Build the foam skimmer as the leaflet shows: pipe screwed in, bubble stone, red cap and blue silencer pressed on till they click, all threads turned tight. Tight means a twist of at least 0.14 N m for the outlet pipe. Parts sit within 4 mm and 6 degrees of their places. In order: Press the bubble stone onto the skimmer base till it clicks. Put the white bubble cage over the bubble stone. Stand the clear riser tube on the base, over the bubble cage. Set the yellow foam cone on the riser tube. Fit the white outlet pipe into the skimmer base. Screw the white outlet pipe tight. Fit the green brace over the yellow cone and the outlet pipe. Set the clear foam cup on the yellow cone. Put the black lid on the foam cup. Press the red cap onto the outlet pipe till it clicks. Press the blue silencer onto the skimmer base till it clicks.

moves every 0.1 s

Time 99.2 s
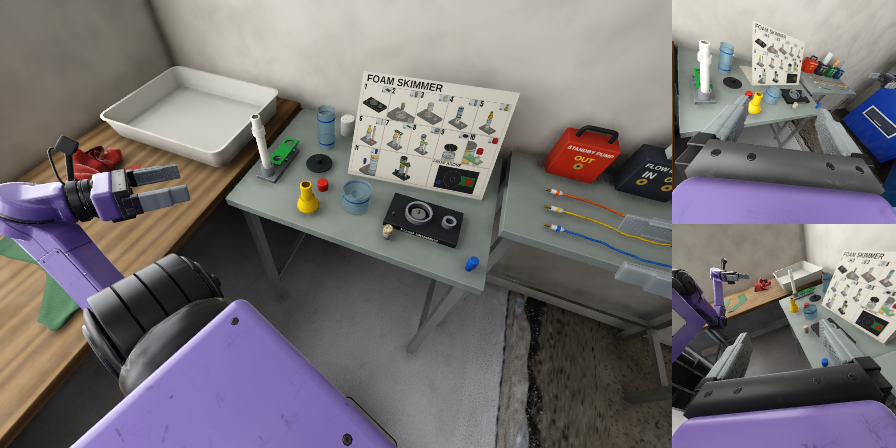C554 R597587307419523554557510581094e607533213 L427600351584521550554473420094e429640278 E541553

hold
E490500
E465500
E431500
E401500
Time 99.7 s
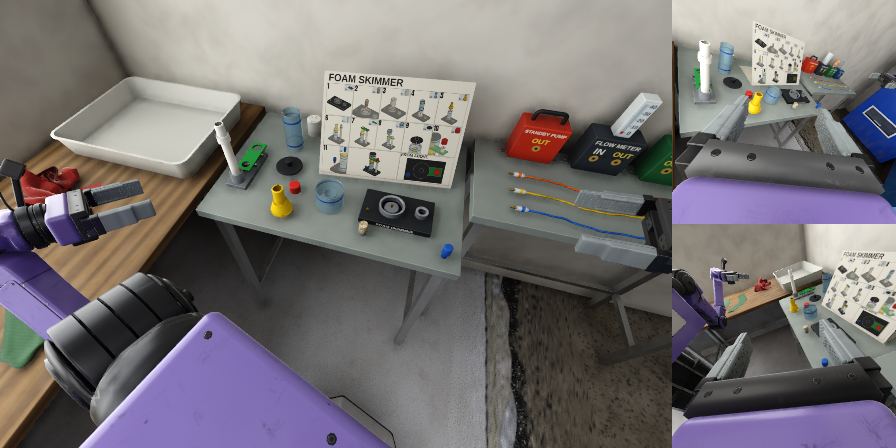C554 R583587323411523539542510590094e609533232 L408600337575521563567473430094e422640266 E531553

E386500
E390500
E413500
hold
hold
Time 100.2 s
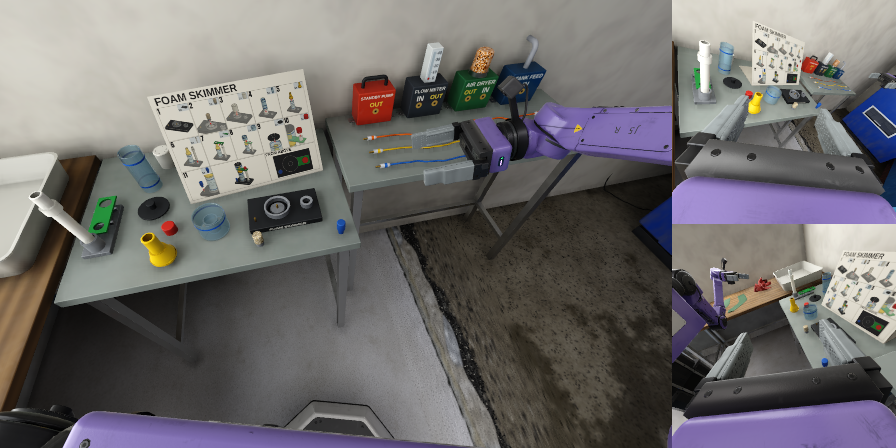C554 R532587352403523494496510599094e597533283 L370600284537521590591473469094e415640227 E504553

hold
hold
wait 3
B500500501
B502500507
B505500517
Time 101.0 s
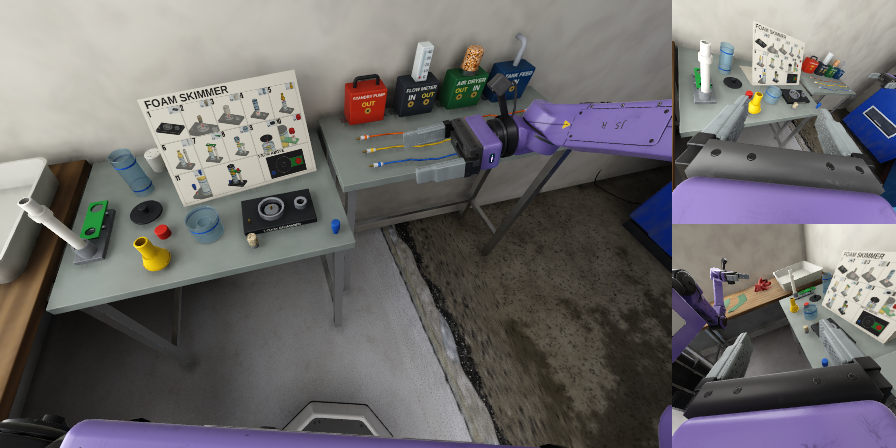C554 R530587352403523493495510599094e596533284 L369600282536521591591473470094e415640226 E503553

B508500528
L499501501 B510500538
R498500501 L499501500 B512501547
L499500499 B515501556
R498500500 B517501563
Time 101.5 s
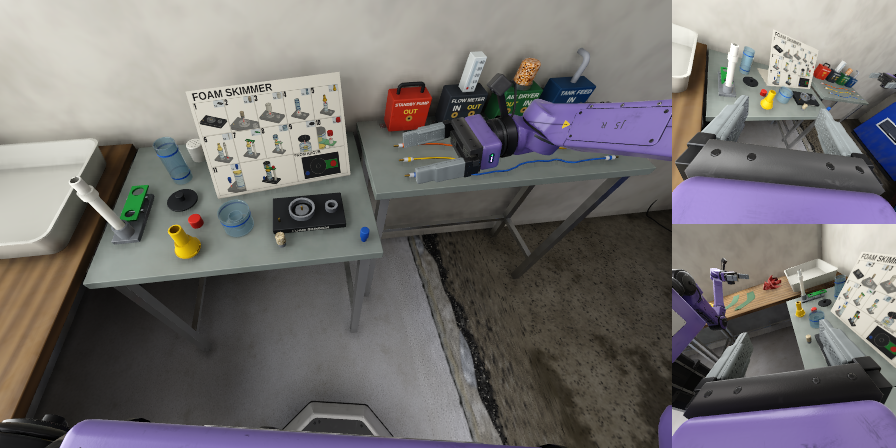C554 R530587352403523493495510599094e596533284 L369600282536521591591473470094e415640226 E503553

L499500500 B519501569
B520501574
B521502578
B522502580
L499500499 B522502580
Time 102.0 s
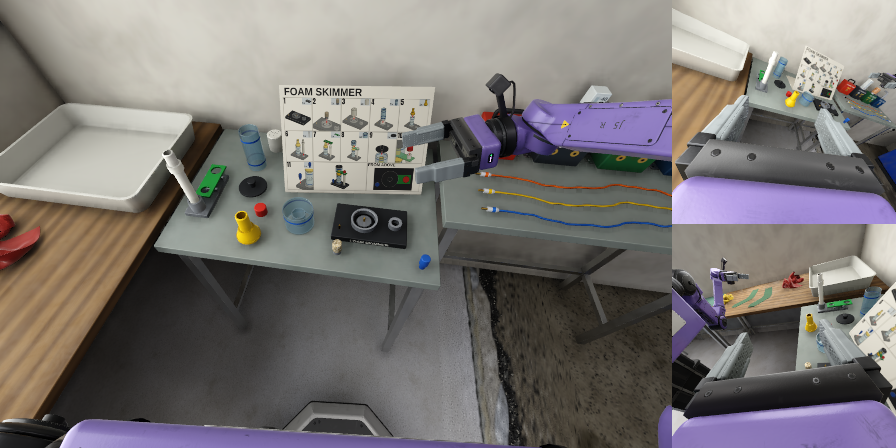C554 R530587352403523493495510599094e596533284 L369600281536521591591473470094e415640225 E503553

B522502578
B521502577
B520502574
B519501569
B517501562
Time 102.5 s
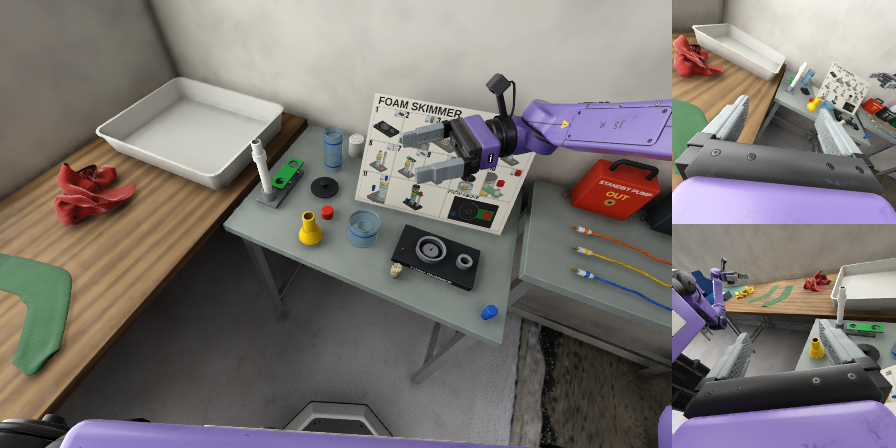C554 R530587352403523493495510599094e596533284 L369600281536521591591473470094e415640225 E503553

L501500500 B515501556
B513501549
B510501539
B508501528
R501499499 L501499500 B505501518
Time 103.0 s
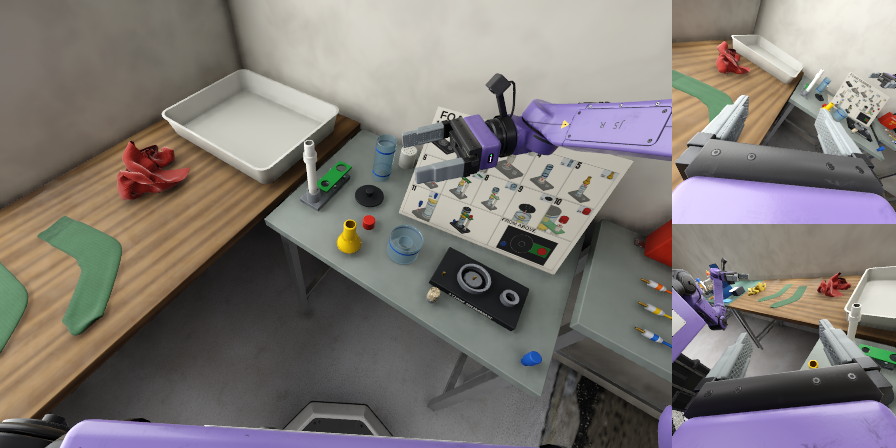C554 R530587352403523493495510599094e596533284 L369600281536521591591473470094e415640225 E503553

R502499499 B502501508
L501499501
hold
R501500499 L500500500
hold
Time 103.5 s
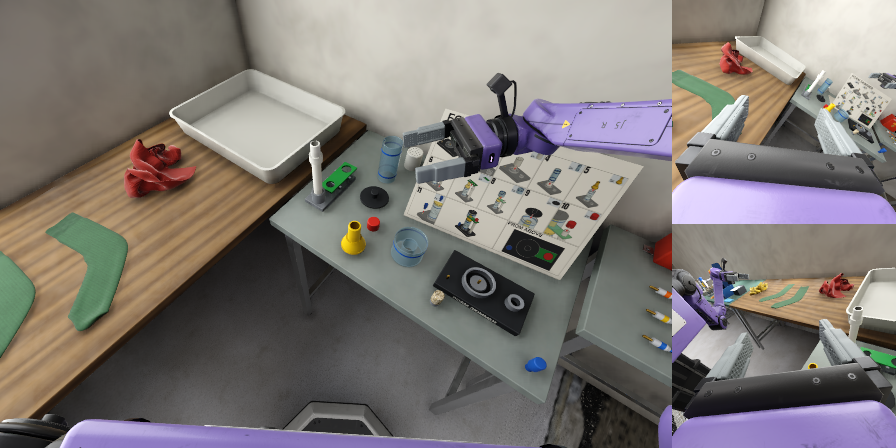C554 R530587352403523493495510599094e596533284 L369600282536521591591473470094e415640226 E503553

hold
hold
hold
B500500500
R499501501499501500500
R497502504498504500500
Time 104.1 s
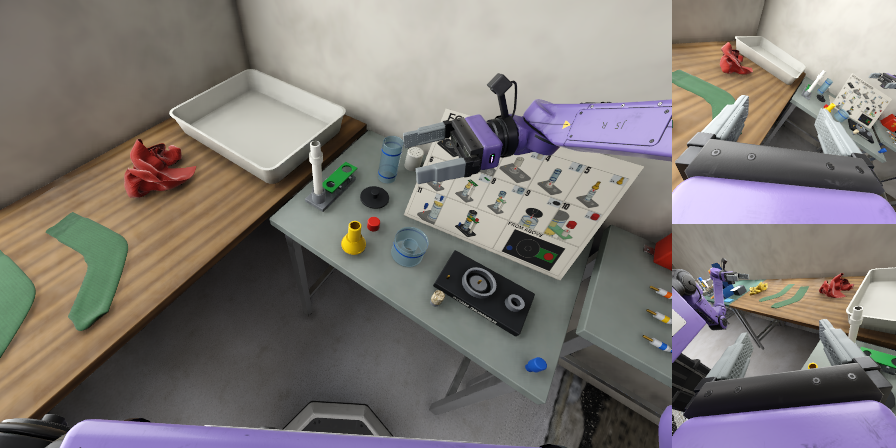C554 R530587352403523493495510599094e596533284 L369600282536521591591473470094e415640226 E503553

R495505507495507500500
R493507510493511500500e503501499
R492510512491514500500e505502498
R492514515489517499500e506502497
R492518517486520498500e505502497
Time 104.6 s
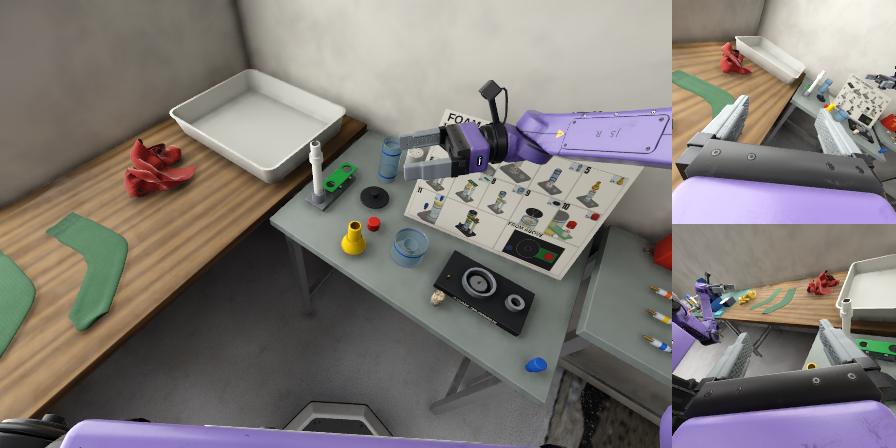C554 R528591357403523506511520597094e597534284 L369600282536521591591473470094e415640226 E503553

R493523518484523497500e505501497
R495528517482525496500e506501496
R498533515481527495500e507501496
R501538511480529494500e507502496
R505543506479530492500e507502495
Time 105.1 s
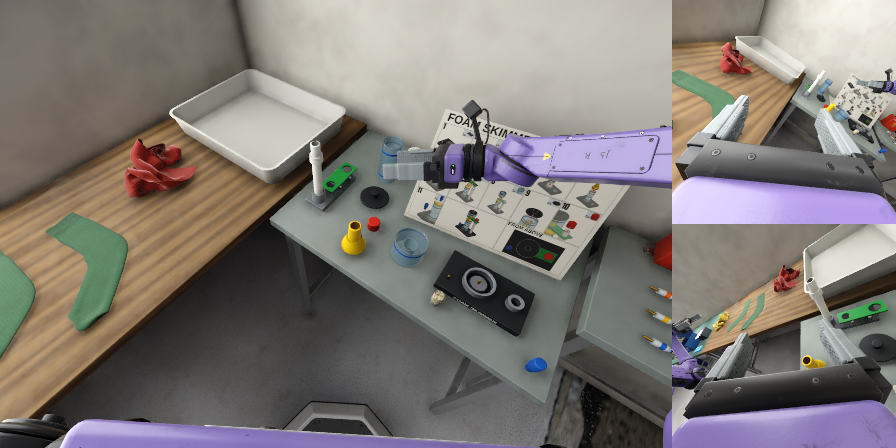C554 R526603364412533533545542579094e599535283 L369600282536521591591473470094e415640226 E503553

R510547500477531490500e507502495
R514550493476530488500e507502495
R518550486476530487500e507502496
R522550478477529485500
R525548470477529484500
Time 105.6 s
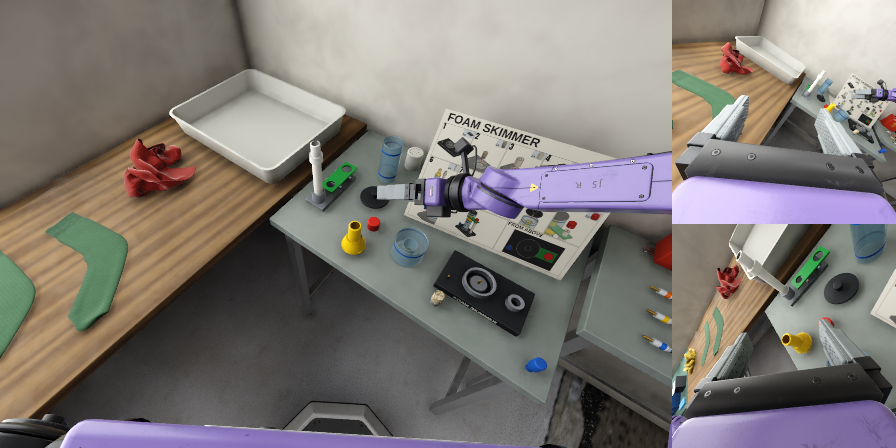C554 R531623360438560551579551535094e603536280 L369600282536521591591473470094e415640226 E503553

R528545462478527483500
R529541457478525482500
R530535453480524482500e502499497
R530529451481522482500e503500497
R529523450483520483500e506503496
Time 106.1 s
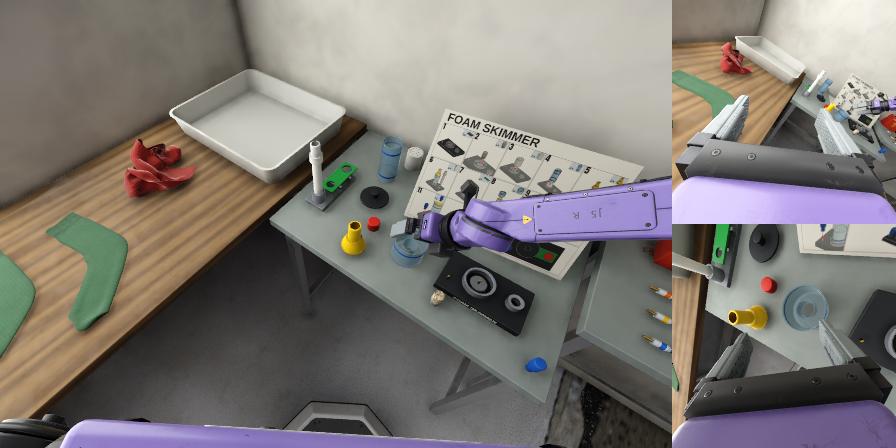C554 R543640343475586544594533489094e606537279 L369600282536521591591473470094e415640226 E503553

R528518452484517484500e504502497
R526513455486515485500e503501498
R523509460488513486500e502501499
R519505465490511488500e501501499
R516503472492509490500e501501499
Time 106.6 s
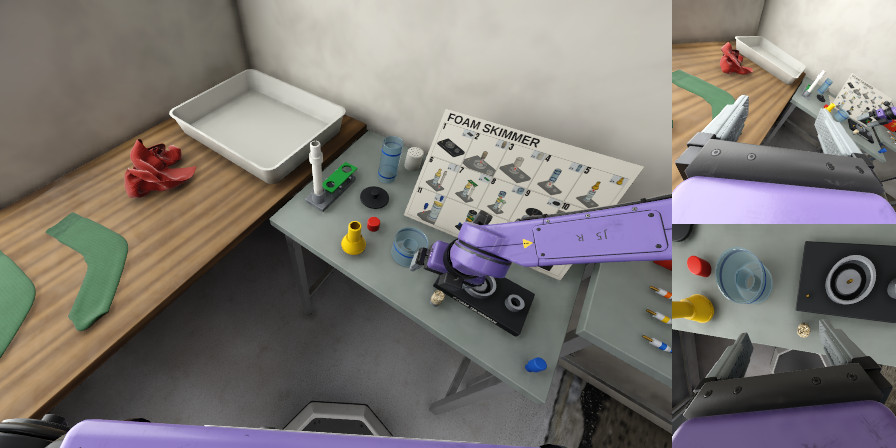C554 R553645324502596529593509464094e608538277 L369600282536521591591473470094e415640226 E503553

R512501479495506492500
R507501487497504495500
hold
R501500498
hold
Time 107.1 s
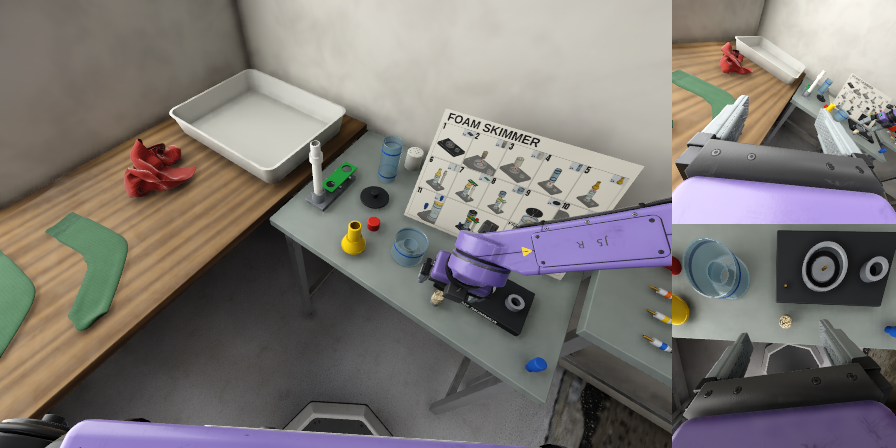C554 R556646318511596524591500458094e607537277 L369600282536521591591473470094e415640226 E503553

hold
R501504500499500500494
R501510500499500500465
R501519500
R500525501500499500493
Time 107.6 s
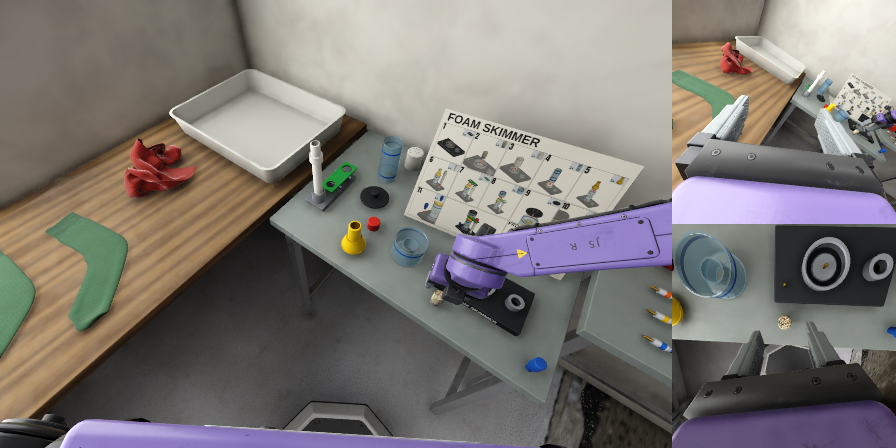C554 R557649318511597523591500458053e607539279 L369600282536521591591473470094e415640226 E503553

R500523500
R500518500
R500510500
hold
R500501500
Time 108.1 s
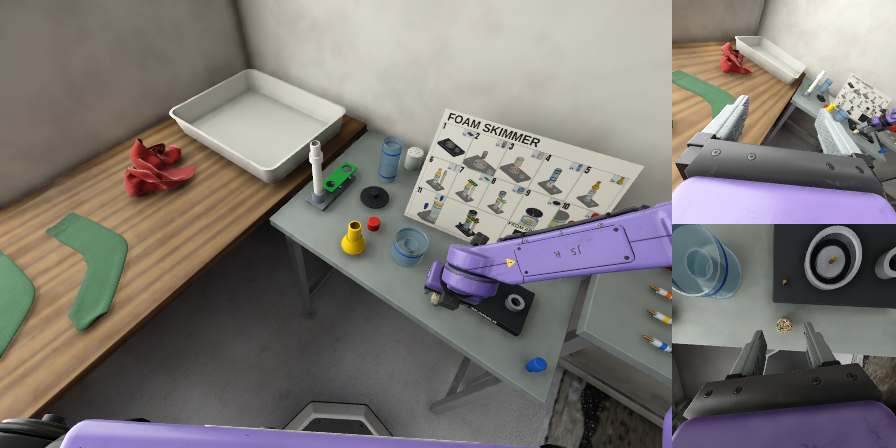C554 R557655319511597523591500459053e605543283 L369600282536521591591473470094e415640226 E503553

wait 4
R501504501
R501509502
R503517503500501500500
R503522505
R503522505
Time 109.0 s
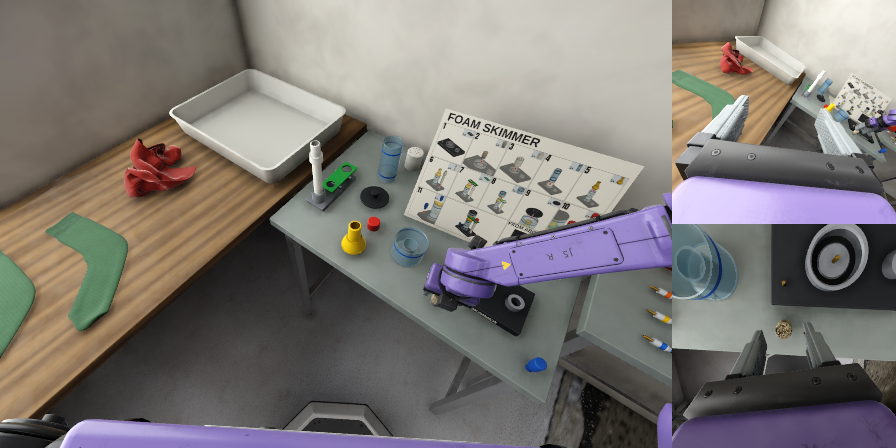C554 R557660320511597523591500458053e605546285 L369600282536521591591473470094e415640226 E503553

R502519505
R502514504
R501511503
hold
hold
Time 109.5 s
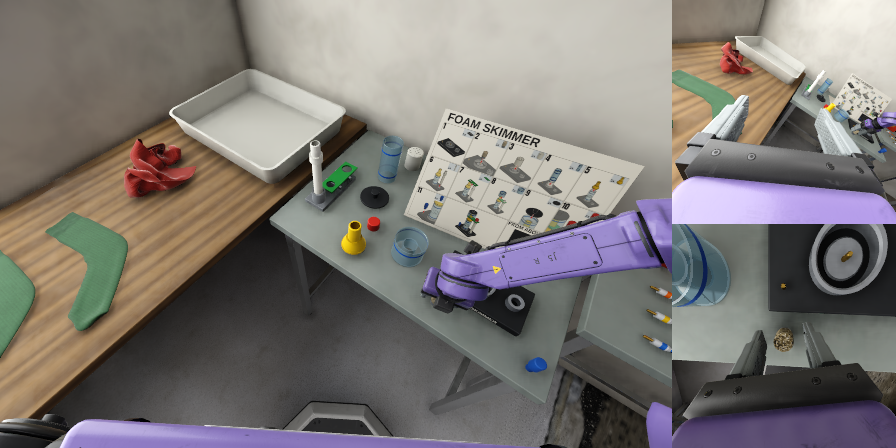C554 R558666321511597523591500458053e604550288 L369600282536521591591473470094e415640226 E503553

hold
R501500500500500500460
R501500500500500500460
R500500500500500500460
R500500500500500500476
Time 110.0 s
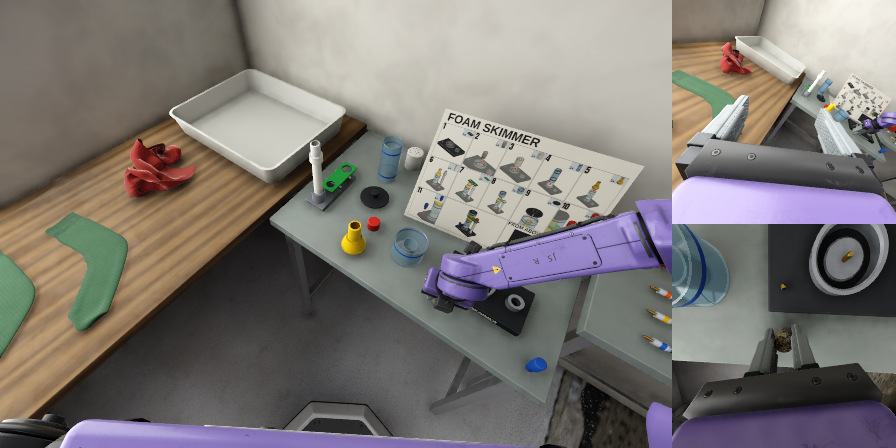C554 R558667321511597523591500458023e604550288 L369600282536521591591473470094e415640226 E503553

hold
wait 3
R500495500
R501490500
R508481499
R516474500
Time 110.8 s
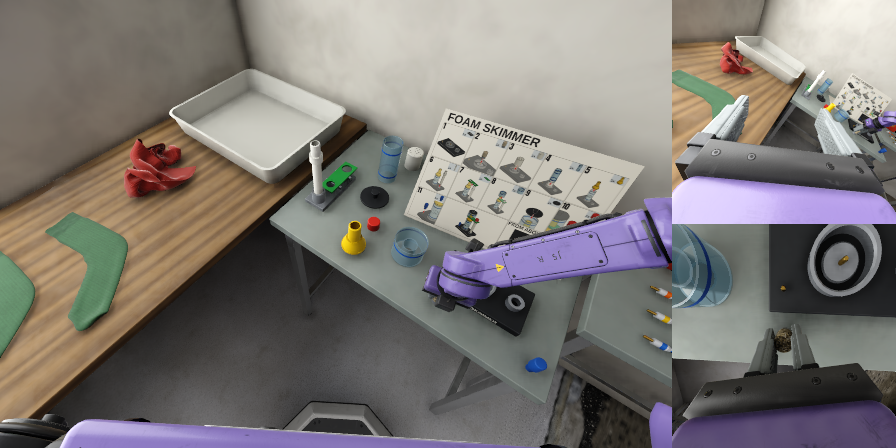C554 R559664321511597523591500458023e605548286 L369600282536521591591473470094e415640226 E503553

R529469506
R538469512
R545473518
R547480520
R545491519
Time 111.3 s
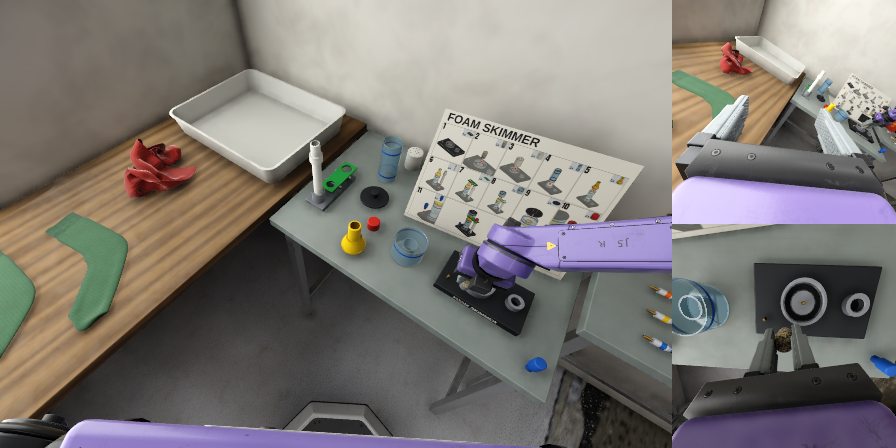C554 R574652326510597523591500458023e614542272 L369600282536521591591473470094e415640226 E503553

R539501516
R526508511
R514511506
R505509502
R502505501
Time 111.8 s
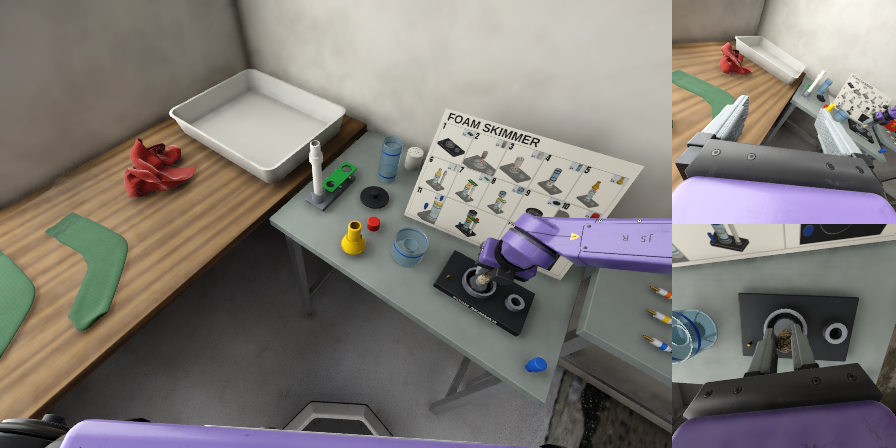C554 R585654331511597523591500458023e617544269 L369600282536521591591473470094e415640226 E503553

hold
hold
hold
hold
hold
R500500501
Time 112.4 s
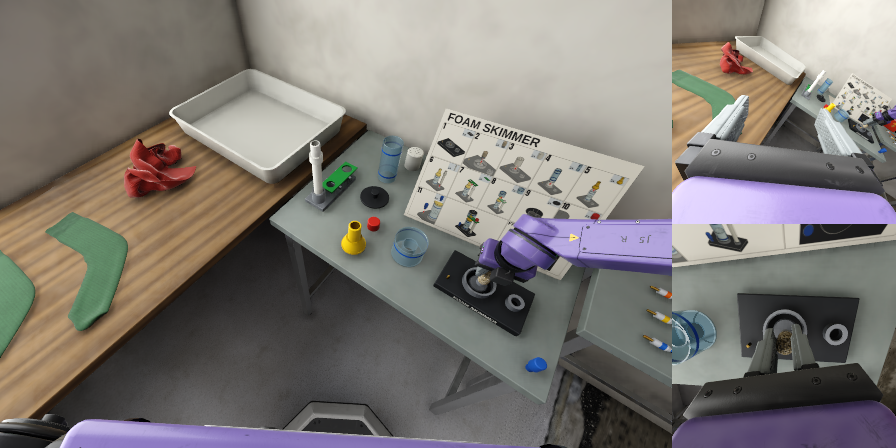C554 R585654331511597523591500458023e618545269 L369600282536521591591473470094e415640226 E503553

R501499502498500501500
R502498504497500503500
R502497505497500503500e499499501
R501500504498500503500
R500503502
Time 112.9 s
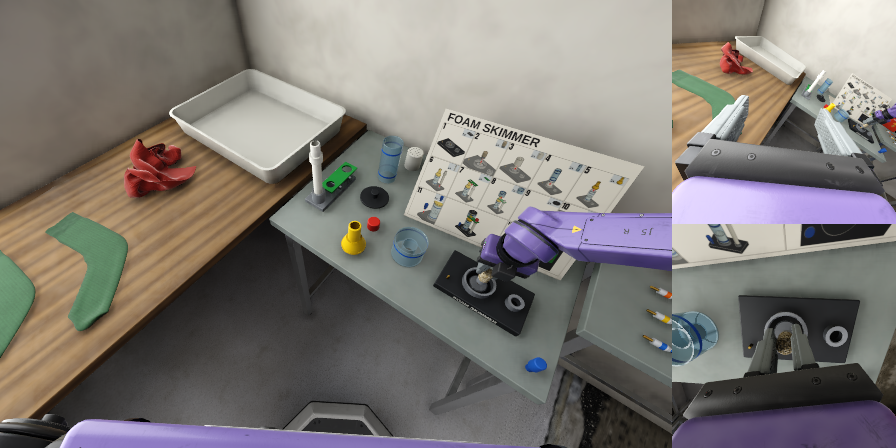C554 R585654332508598520591501458023e617545269 L369600282536521591591473470094e415640226 E503553

R500506500
R500506500
R500507500
R500507500
R500507500
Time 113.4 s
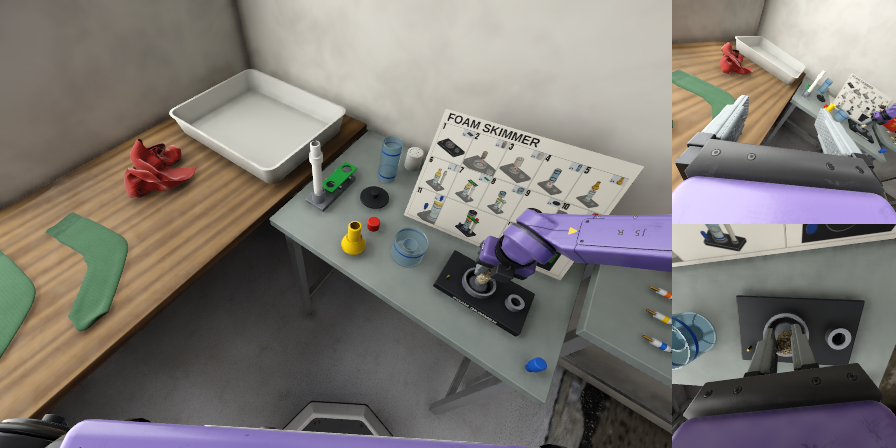C554 R585657332507598520591502458023e617546271 L369600282536521591591473470094e415640226 E503553

R500506500
R500506500
R500508500
R500510500
R500512500
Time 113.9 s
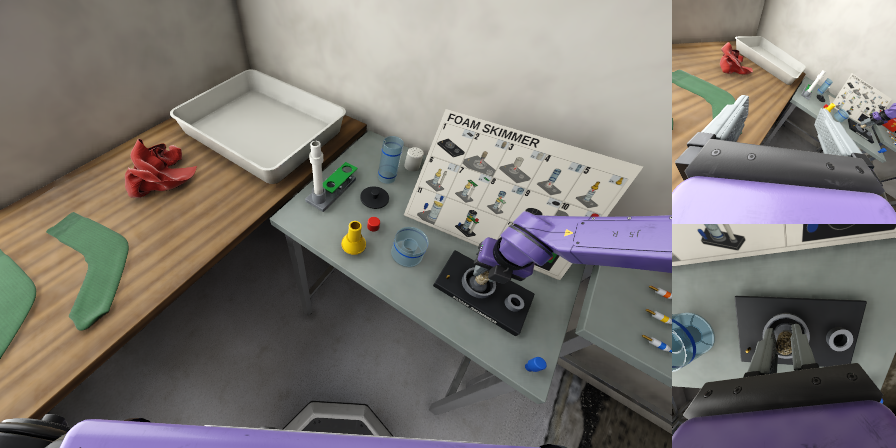C554 R586658333508598520591501458023e617547273 L369600282536521591591473470094e416640226 E503553

R500513499
R500516499
R501502502500500500500
R501501501
hold
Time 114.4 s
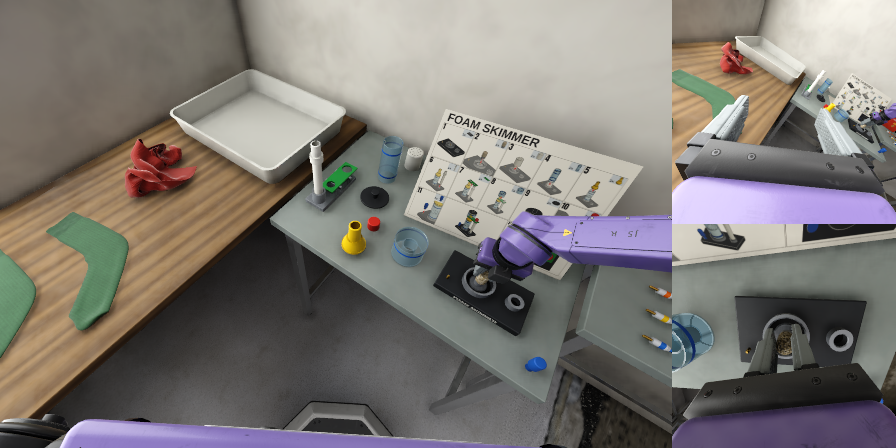C554 R586658333508598520591501458023e617547272 L369600282536521591591473470094e416640226 E503553

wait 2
R500501501
R500501500500500501500
R500500500
R500499500
hold
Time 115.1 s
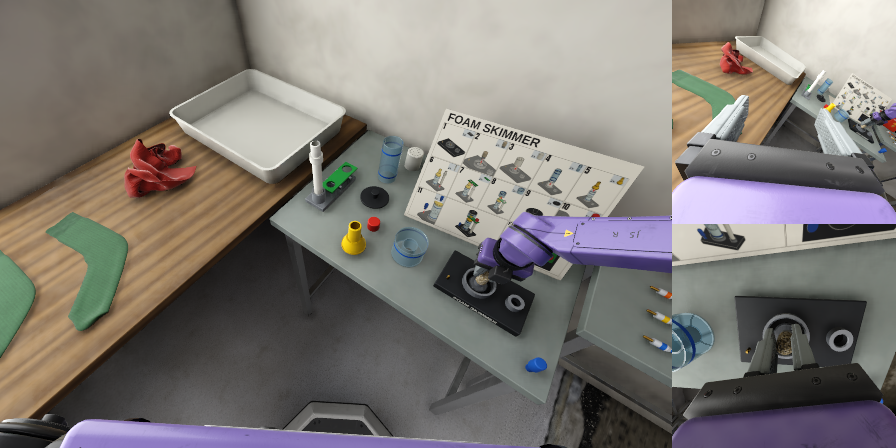C554 R585658332508598520591501458023e617547272 L369600282536521591591473470094e415640226 E503553

R500498500
hold
hold
R500500500500500500500
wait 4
R500500499500500500517
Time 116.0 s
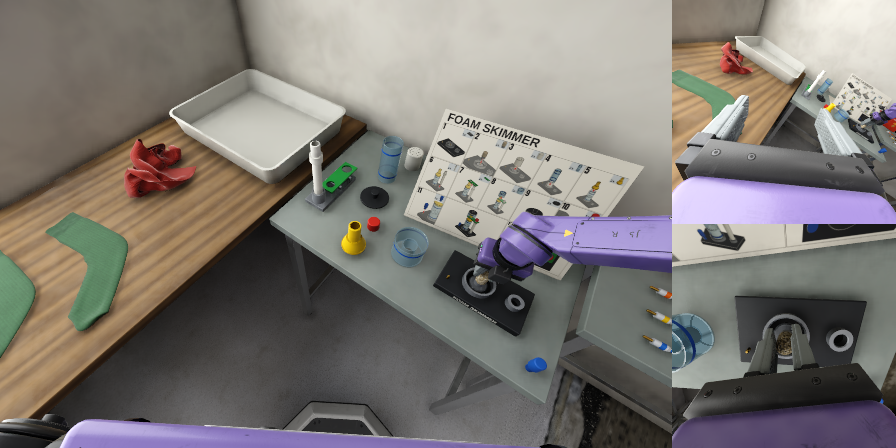C554 R585658332508598520591501458023e617547272 L369600282536521591591473470094e415640226 E503553

hold
hold
hold
R500497499
R499492498
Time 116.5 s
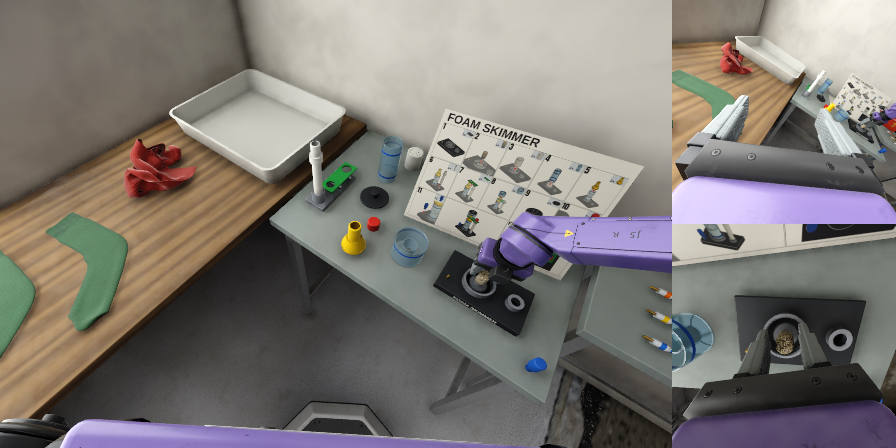C554 R585658332508598520591501458040e617547272 L369600282536521591591473470094e415640226 E503553

R499483497499499501500
R499475496
R502466502
R506459512500500500500
R510454522
